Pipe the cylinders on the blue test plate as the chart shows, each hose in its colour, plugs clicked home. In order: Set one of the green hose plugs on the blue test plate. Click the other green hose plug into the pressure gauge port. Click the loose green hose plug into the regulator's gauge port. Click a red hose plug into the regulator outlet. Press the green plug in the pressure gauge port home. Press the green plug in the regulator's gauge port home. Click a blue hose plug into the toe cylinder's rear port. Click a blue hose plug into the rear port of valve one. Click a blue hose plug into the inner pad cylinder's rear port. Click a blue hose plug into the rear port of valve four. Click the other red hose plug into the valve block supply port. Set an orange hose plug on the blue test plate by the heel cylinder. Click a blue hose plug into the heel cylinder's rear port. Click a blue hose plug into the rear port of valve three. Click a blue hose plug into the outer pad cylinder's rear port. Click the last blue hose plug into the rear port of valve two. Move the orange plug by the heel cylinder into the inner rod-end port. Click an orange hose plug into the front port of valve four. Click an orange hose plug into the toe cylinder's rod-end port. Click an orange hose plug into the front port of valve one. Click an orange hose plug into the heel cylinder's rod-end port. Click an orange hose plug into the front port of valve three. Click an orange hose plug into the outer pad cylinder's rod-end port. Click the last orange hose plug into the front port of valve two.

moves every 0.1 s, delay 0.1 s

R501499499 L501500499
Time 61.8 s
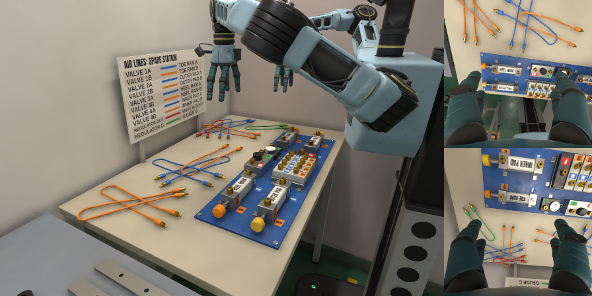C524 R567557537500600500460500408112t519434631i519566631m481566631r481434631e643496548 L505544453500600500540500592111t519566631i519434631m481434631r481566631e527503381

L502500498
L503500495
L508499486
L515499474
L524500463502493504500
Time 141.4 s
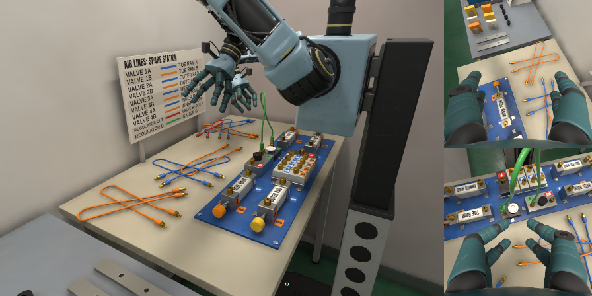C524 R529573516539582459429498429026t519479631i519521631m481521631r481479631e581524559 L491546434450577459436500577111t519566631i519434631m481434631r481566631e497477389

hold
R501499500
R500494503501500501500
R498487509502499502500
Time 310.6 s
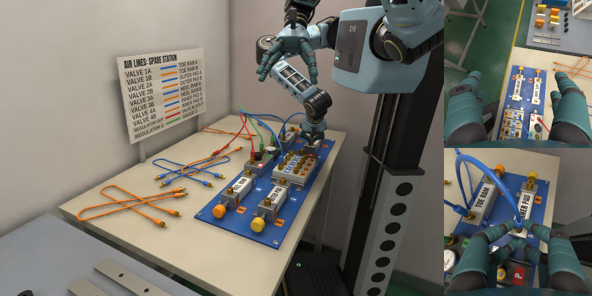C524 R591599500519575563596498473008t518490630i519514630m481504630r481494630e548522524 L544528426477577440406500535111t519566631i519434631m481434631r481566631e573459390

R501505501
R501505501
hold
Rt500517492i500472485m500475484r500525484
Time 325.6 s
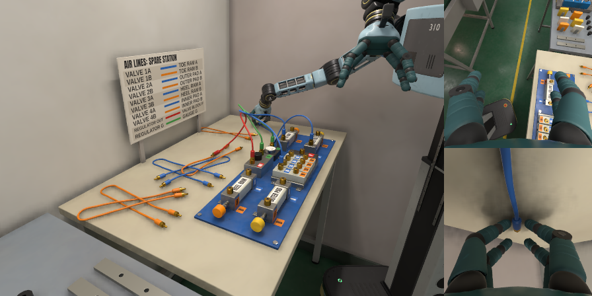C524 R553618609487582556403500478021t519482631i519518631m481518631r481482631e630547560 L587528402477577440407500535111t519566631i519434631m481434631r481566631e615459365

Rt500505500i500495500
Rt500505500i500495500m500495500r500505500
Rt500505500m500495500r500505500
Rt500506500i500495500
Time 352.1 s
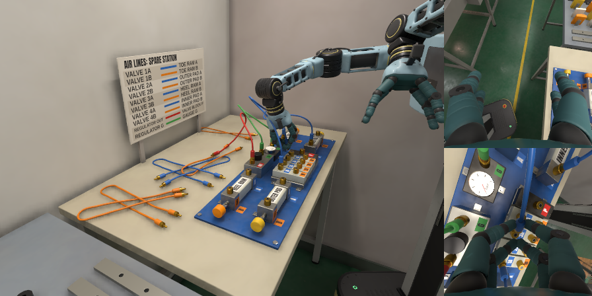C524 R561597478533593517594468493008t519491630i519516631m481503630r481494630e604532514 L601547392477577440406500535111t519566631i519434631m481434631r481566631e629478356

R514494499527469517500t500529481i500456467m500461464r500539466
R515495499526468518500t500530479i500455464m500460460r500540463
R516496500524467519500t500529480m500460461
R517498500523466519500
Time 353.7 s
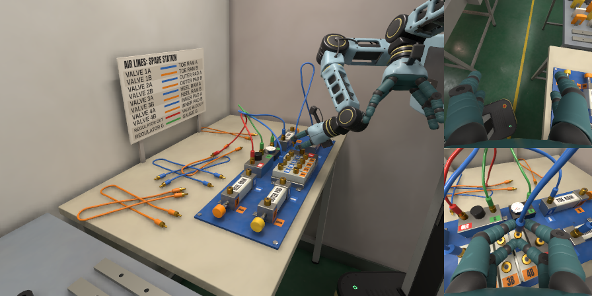C524 R571596478446558561575500566009t518491630i519516631m481504630r481494630e602521507 L601547392477577440406500535111t519566631i519434631m481434631r481566631e629478356

hold
R500500501
hold
hold
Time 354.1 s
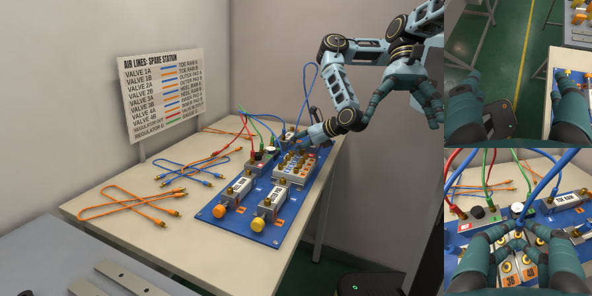C524 R571596478446558561575500566009t518491630i519516631m481504630r481494630e602521507 L601547392477577440406500535111t519566631i519434631m481434631r481566631e629478356

hold
hold
hold
hold
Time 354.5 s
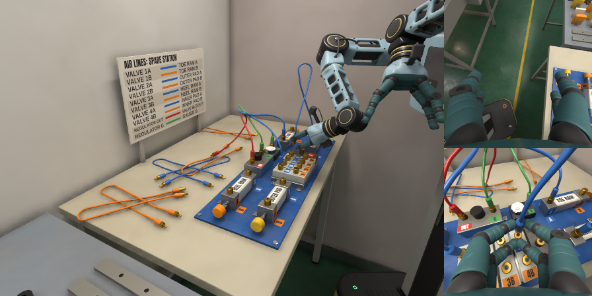C524 R570597478446558561575500566009t518491630i519516631m481504630r481494630e602521507 L601547392477577440406500535111t519566631i519434631m481434631r481566631e629478356

hold
hold
hold
hold
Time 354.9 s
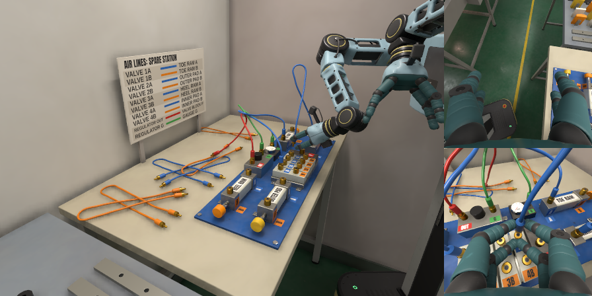C524 R570597478446558561575500566009t518491630i519516631m481504630r481494630e602521507 L601547392477577440406500535111t519566631i519434631m481434631r481566631e629478356

R500503501501500498500
R499507501503500496500
R498511501504500495500
R498511501504499494500
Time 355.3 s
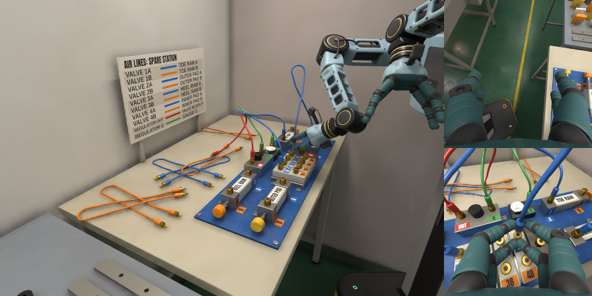C524 R570598478448558563575496566009t518491630i519516631m481504630r481494630e602522506 L601547392477577440406500535111t519566631i519434631m481434631r481566631e629478356

R499508501
hold
hold
hold
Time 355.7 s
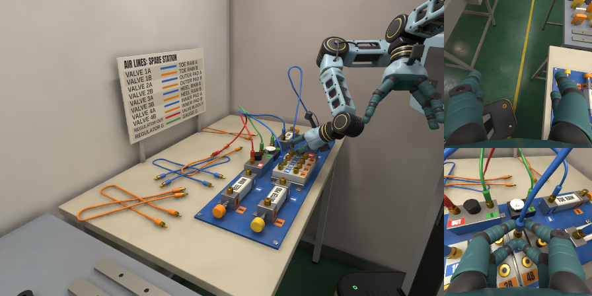C524 R569601478450558564574491566009t518491630i519516631m481504630r481494630e602524505 L601547392477577440406500535111t519566631i519434631m481434631r481566631e629478356

hold
hold
hold
hold
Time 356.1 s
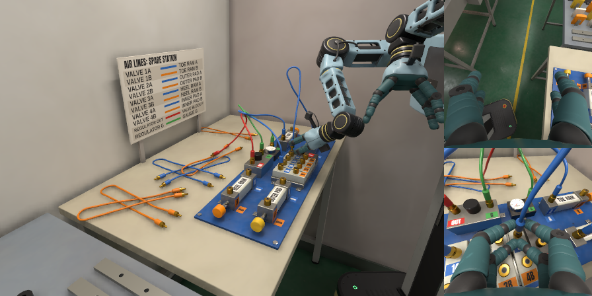C524 R570601478450559564574491566009t518491630i519516631m481504630r481494630e602524505 L601547392477577440406500535111t519566631i519434631m481434631r481566631e629478356

hold
R500500501501501500500
R500501501
R501502500
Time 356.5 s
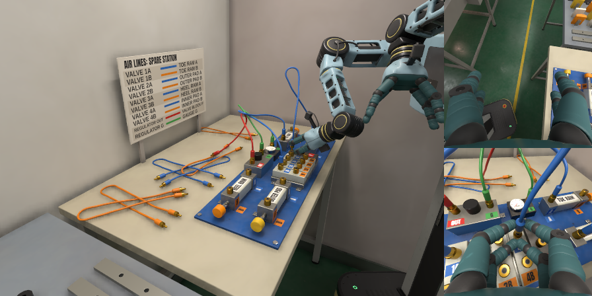C524 R569601478450558564575491566009t518491630i519516631m481504630r481494630e602524505 L601547392477577440406500535111t519566631i519434631m481434631r481566631e629478356

R501503500
R501504500
R501505501
R501505501
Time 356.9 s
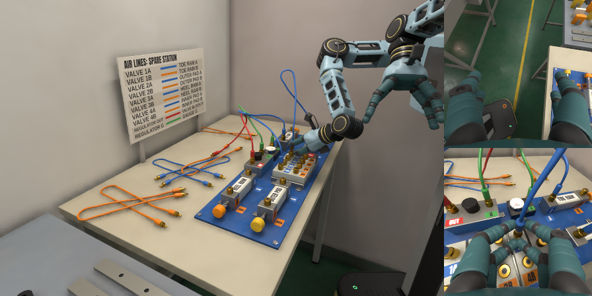C524 R569602478451558565575490566009t518491630i519516631m481504630r481494630e602525504 L601547392477577440406500535111t519566631i519434631m481434631r481566631e629478356

hold
R501503500t500516492i499473486m500476484r500523486
Rt500519490i499468482m500472480r500527482
Rt500522488i499464478m500468476r500531478
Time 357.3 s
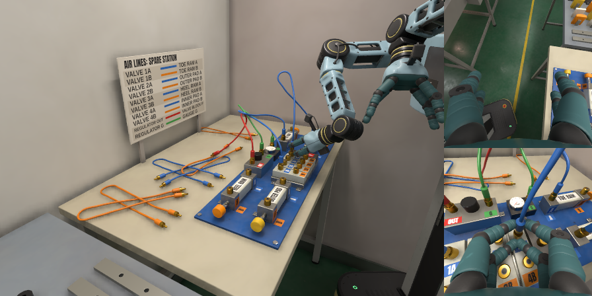C524 R569603478450558565575491566009t519491630i519516631m481504630r481494630e602525504 L601547392477577440406500535111t519566631i519434631m481434631r481566631e629478356

Rt500525485i499461473m500465471r500534473
Rt500527483i499457469m500462466r500537469
R501501501t500529480i499455464m500460461r500540464
Ri499455464
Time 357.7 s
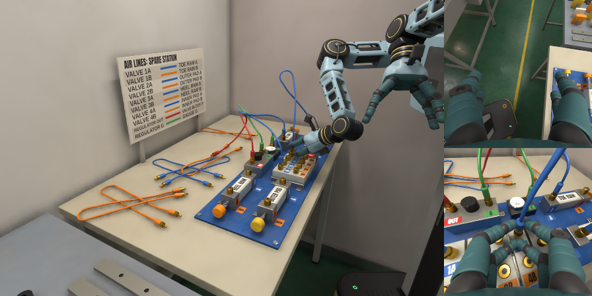C524 R569603478450558565575491566008t519492630i519516631m481503630r481494630e602525504 L601547392477577440406500535111t519566631i519434631m481434631r481566631e629478356

hold
hold
R501502501
R501504501
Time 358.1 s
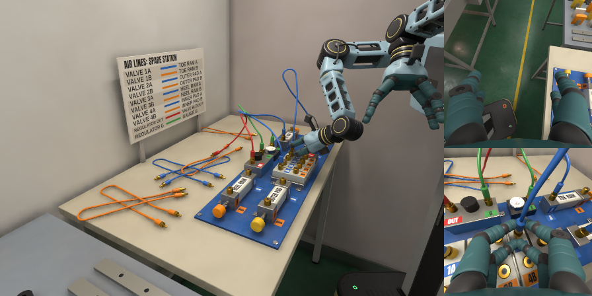C524 R569603478450558565575491566007t519492629i519516631m481503630r481494630e602525504 L601547392477577440406500535111t519566631i519434631m481434631r481566631e629478356

R501505501
R501506501
hold
hold
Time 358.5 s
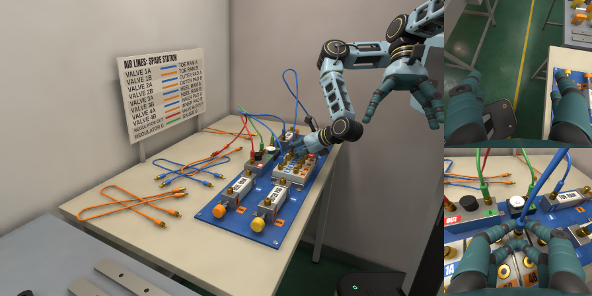C524 R569604478450558565575491566007t519492629i519516631m481503630r481494630e602526503 L601547392477577440406500535111t519566631i519434631m481434631r481566631e629478356

hold
R501501501t500515492i500473486m500476484r500524485
R500500501t499500500i500499500m500499500r500499500
Rt500498500i500502500m500502500r500498500
R500500501499500500500t500496500i500504500m500504500r500496500
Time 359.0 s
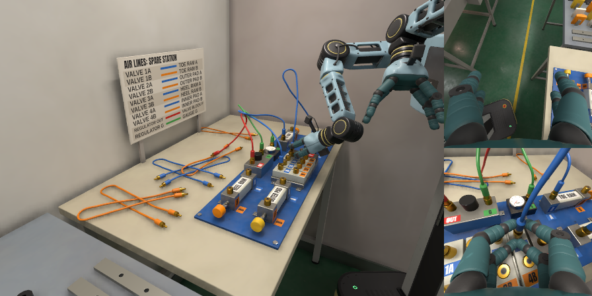C524 R569604478450558565575490566009t519492629i519517631m481504630r481493630e602526503 L601547392477577440406500535111t519566631i519434631m481434631r481566631e629478356

R501499501498499500500t500493500i500506499m500512500r500492500
R502498501498498500500t500491501i500506499m500512500r500492500
R503498501496496499500t500494502i500502500r500493501
R503498501494494497500i500497500r500496501
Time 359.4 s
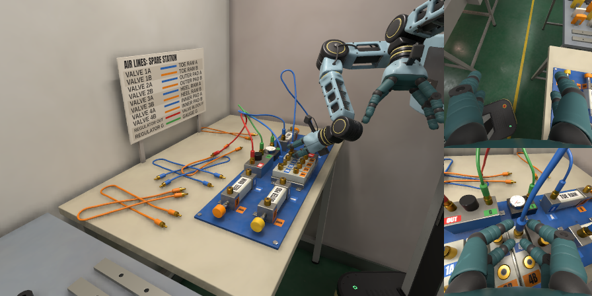C524 R569604479450559564574491566022t519485630i519523631m481513631r481486630e602526504 L601547392477577440406500535111t519566631i519434631m481434631r481566631e629478356

R503497502492491496500i500495501
R503496503491490495500i500496500m500502500r500498500
R503496503490489495500
R503496503490489494500r500499500e506485527
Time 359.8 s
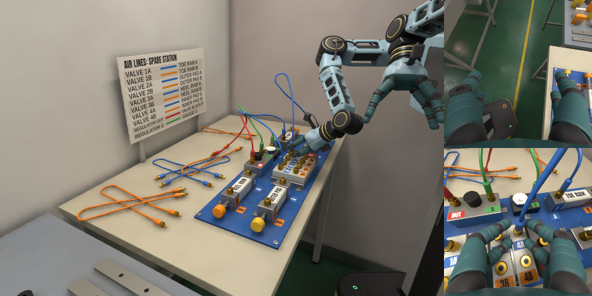C524 R570603479447565554568494573022t519482631i519520631m481518631r481482631e603522510 L601547392477577440406500535111t519566631i519434631m481434631r481566631e629478356

R503497503490490494500i500499500e507486525
R503497502492492495500
R503497502494494496500
R502497501496496497500
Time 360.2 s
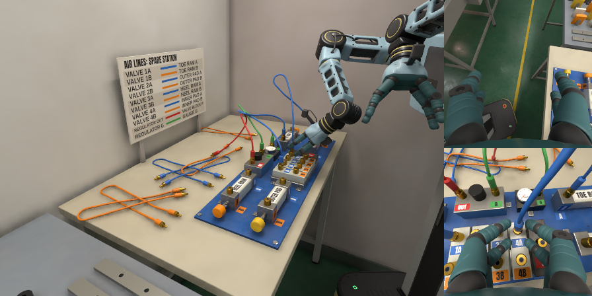C524 R571603479446574540559499581021t519482631i519519631m481519631r481481631e605518519 L601547392477577440406500535111t519566631i519434631m481434631r481566631e629478356

hold
hold
hold
hold
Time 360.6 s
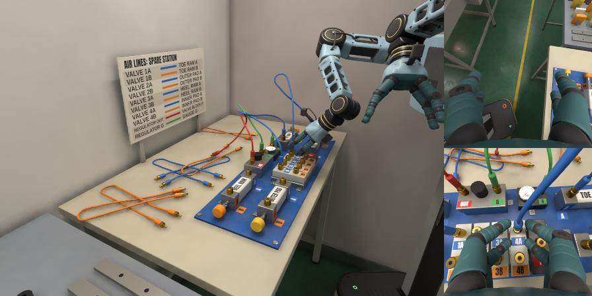C524 R571602479447577536556500583020t519482631i519519631m481519631r481481631e606516522 L601547392477577440406500535111t519566631i519434631m481434631r481566631e629478356

R501500501t499506500i500495500m500496500r500505500
hold
Rt500506499i500495500
R502500501t500504499i500495500m500496500r500505500
Rt500501499i500500499m500496500r500505500
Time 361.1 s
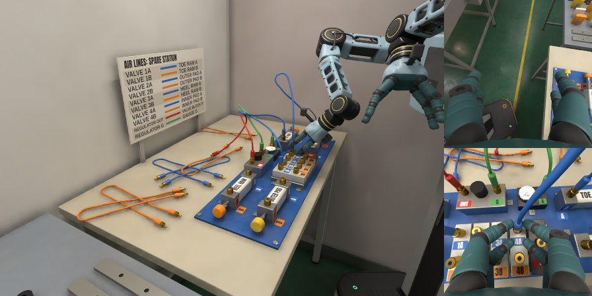C524 R571602480447577536556500583012t519487631i519515631m481515631r481486631e606516522 L601547392477577440406500535111t519566631i519434631m481434631r481566631e629478356

Ri500500499m500496500
Rm500496500r500505500
Rt500501500m500496500r500505500
Rm500496500r500505500
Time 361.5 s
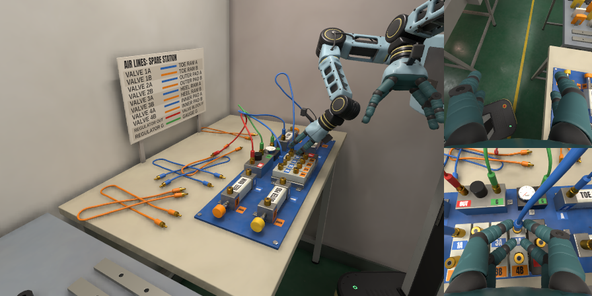C524 R571602480447577536556500583013t519486631i519515631m481511631r481491631e606516522 L601547392477577440406500535111t519566631i519434631m481434631r481566631e629478356

Rm500496500r500504500
Rm500496500
Rm500497500r500501500
Rt500514494i500481492m500482490r500519489
Rt500525485i500465478m500466475r500535473
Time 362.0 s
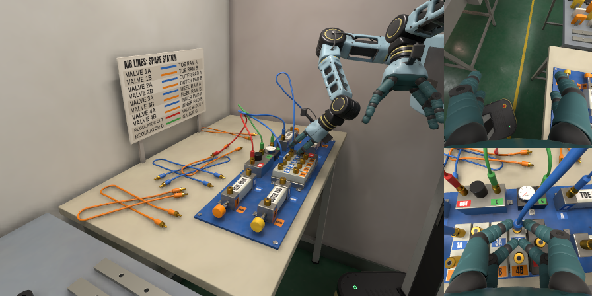C524 R571602480447577536556500583013t519486631i519515631m481508631r481494632e606516522 L601547392477577440406500535111t519566631i519434631m481434631r481566631e629478356

Rt500533478i500456465m500458461r500543459
Rt500531479
R501499500t500530480
R500501500503499499500
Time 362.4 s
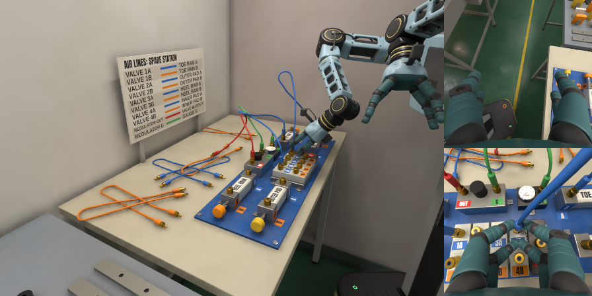C524 R571603480447577536556500583007t519489630i519513630m481505630r481496630e606516522 L601547392477577440406500535111t519566631i519434631m481434631r481566631e629478356

R500503500505499497500
R500505500
R501506500
R501508500
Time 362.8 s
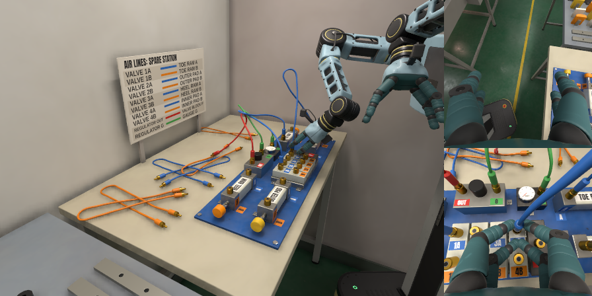C524 R571603480448576538555495583007t519490629i519513630m481505630r481496630e605517520 L601547392477577440406500535111t519566631i519434631m481434631r481566631e629478356

R501509501t499528482
R500510501500500499500
R500510501t499529481
hold
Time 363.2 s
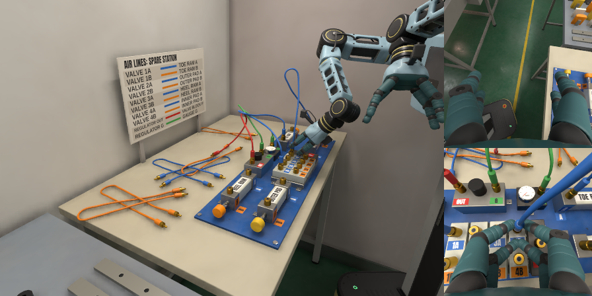C524 R571603479448576539555495583007t519490629i519513630m481505630r481496630e605517520 L601547392477577440406500535111t519566631i519434631m481434631r481566631e629478356

hold
R502502501
R502500501
hold
